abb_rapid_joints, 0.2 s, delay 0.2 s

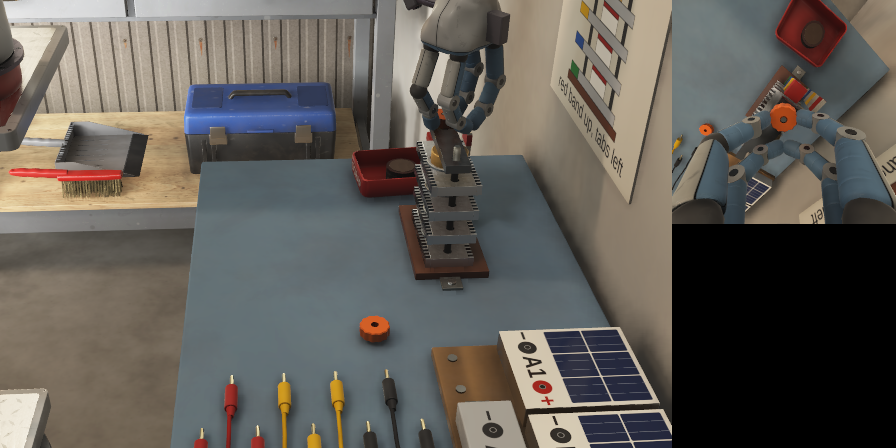R joints 15 42 88 0 49 -55, 840 -163 1002, 1 0 -100, 77 64 1, 24, tips 18 -20 146, 18 20 147, -18 5 142, -18 -7 142. Torso joints 500. Camera 630 -1082 1455, 7 84 -54, 100 -7 1
MoveAbsJ [15.1,42.2,88.3,0.2,49.0,-55.2], vmax, fine, tool0;
g_MoveTo 24.0;
Set_thumb [18.3,-20.0,146.4];
Set_index [18.4,20.0,146.5];
Set_middle [-18.4,5.3,142.1];
Set_ring [-18.4,-6.8,142.2];
Set_torso [499.6];

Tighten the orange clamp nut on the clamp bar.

MoveAbsJ [15.7,40.6,91.5,0.1,47.4,0.2], vmax, fine, tool0;
g_MoveTo 8.9;
Set_thumb [18.3,-8.1,142.4];
Set_index [18.4,3.0,140.5];
Set_middle [-18.4,3.4,141.1];
Set_ring [-18.4,-4.9,141.3];
